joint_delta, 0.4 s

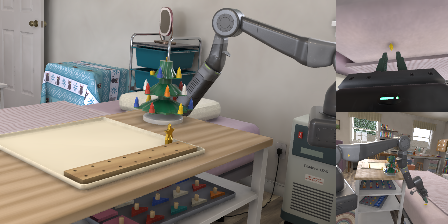R joints 7 85 62 -72 10 87, 791 -158 632, 47 -22 -85, 43 90 0, 22. Torso joints 447. Base. Camera 192 1570 1158, 28 -93 -22, -95 -30 6

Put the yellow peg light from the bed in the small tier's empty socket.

R500514486498500502500
